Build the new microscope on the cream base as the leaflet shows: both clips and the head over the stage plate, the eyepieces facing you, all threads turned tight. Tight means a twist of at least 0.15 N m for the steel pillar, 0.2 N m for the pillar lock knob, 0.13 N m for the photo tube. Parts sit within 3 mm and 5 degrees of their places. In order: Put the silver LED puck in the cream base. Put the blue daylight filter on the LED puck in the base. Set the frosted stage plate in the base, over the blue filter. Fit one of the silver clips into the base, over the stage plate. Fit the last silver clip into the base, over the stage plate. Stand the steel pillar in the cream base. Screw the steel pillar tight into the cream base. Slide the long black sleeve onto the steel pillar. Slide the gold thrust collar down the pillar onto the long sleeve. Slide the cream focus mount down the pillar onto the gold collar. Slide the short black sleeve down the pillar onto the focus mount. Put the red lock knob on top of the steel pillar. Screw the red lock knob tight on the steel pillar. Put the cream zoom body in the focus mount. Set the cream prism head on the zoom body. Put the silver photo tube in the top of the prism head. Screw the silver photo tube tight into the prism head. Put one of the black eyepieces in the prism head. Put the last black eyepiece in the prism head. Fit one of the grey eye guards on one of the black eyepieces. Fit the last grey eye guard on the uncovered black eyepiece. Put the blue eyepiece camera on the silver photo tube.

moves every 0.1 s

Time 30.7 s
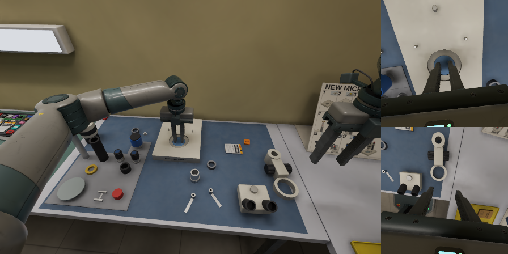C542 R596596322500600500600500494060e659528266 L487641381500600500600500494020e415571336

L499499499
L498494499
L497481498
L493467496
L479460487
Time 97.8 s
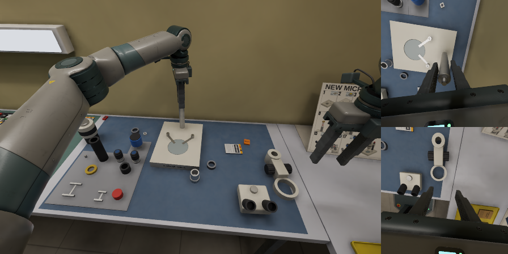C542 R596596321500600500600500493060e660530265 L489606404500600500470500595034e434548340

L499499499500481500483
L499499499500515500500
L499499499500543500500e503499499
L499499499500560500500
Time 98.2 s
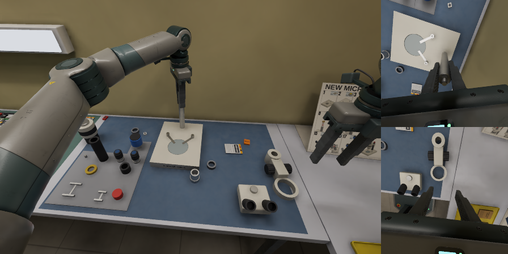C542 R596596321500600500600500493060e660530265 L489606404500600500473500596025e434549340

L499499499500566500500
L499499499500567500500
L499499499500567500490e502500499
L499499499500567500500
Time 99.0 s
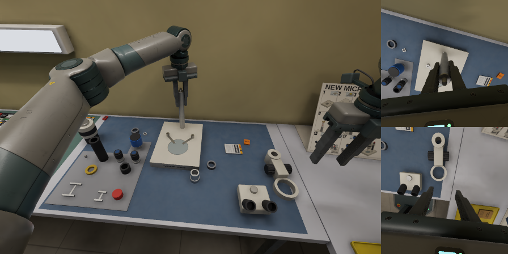C542 R596596321500600500600500493060e660530265 L489606404500600500597500523025e434549340

L498499498500567500500
L498499498500567500500
L498499499500567500500e503500500
L498499499500567500500
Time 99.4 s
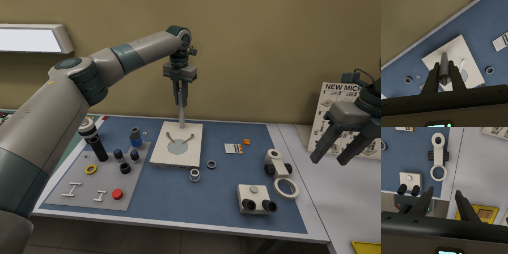C542 R596596321500600500600500493060e660530265 L489606404500600500583500445025e433548339

L498499499500567500500
L498499499500567500500
L498499499500567500500e505500501
L498499499500567500500
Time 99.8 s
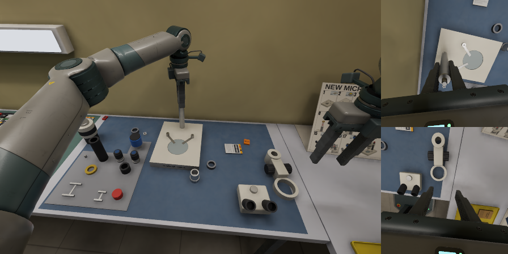C542 R596596321500600500600500493060e660530265 L489606404500600500517500401025e433549340

L498499499500567500500
L498499499500567500500
L498499499500563500500e504498500
L498499499500544500500
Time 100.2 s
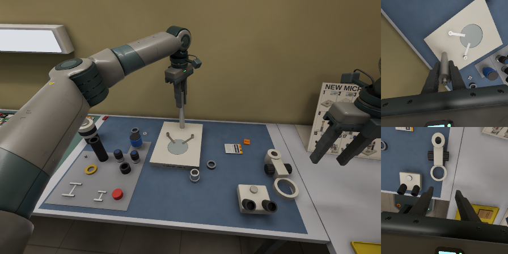C542 R596596321500600500600500493060e660530265 L489607404500600500441500419025e433549340

hold
L498499499500507500500
hold
hold
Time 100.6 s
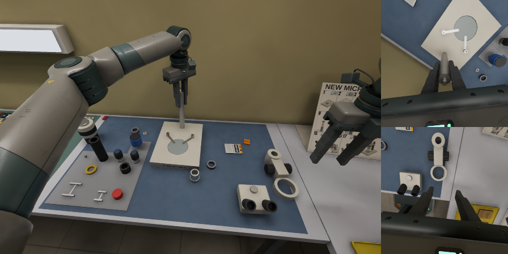C542 R596596321500600500600500493060e660530265 L489606404500600500426500433025e433548340

L498499499500476500510
L498499499500452500500
L499499499500435500500
L499499499500431500500e505501501
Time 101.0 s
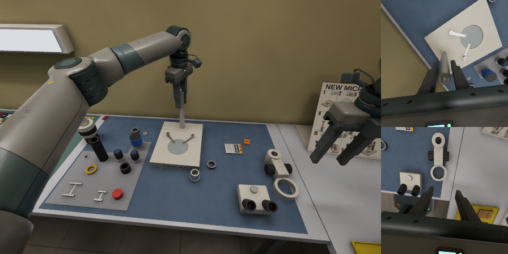C542 R596596321500600500600500493060e660530265 L489606404500600500462500407035e433548340

L500499499500430500500
L499499499500430500500
L499500498500430500500e505500501
L499500498500430500500
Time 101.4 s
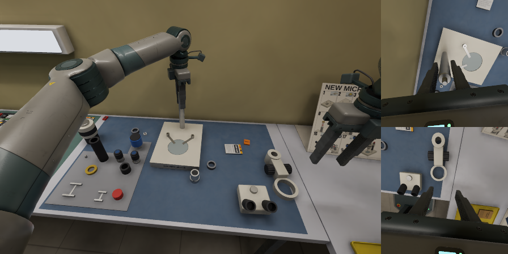C542 R596596321500600500600500493060e660530265 L489607404500600500544500410035e433549340

L499499499500430500500
L499498498500430500500
L499499499500430500500e503499499
L499499499500430500500
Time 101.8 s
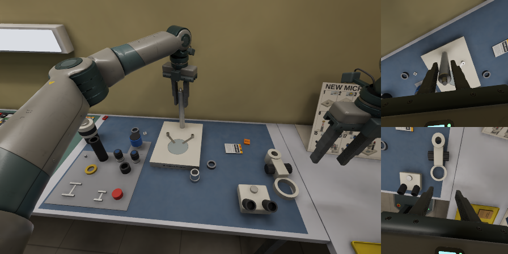C542 R596596321500600500600500493060e660530265 L489606404500600500597500474035e434548340

L499499499500430500500
L499499498500430500500
L499499498500430500500e503501500
L499499499500430500500
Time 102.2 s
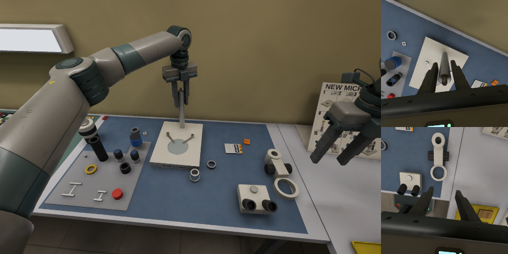C542 R596596321500600500600500493060e660530265 L489606404499600500583501556035e434548340

L499499499500430500500
L499499499500430499500e502501500
L499499499501430500500
L499499499501430500500
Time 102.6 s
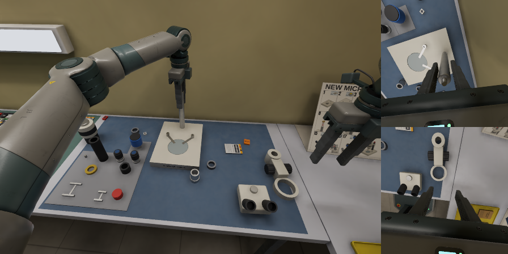C542 R596596321500600500600500493060e660530265 L489606404500600499513501599035e434548340

L499499499500434500500e502500499
L499499499500453500500
L499499499500480500483
L499499498500516500500
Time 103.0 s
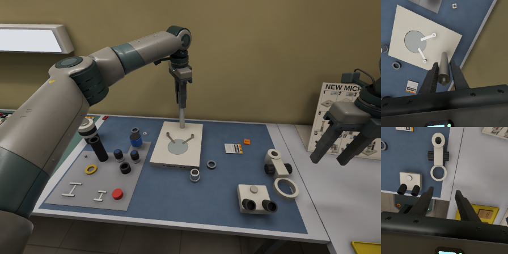C542 R596596321500600500600500493060e660530265 L489606404500600499454500589024e434548340

L499499499500545499500
L499499499500563500500
L499499499500569499491e504500501
L499499499500570499500
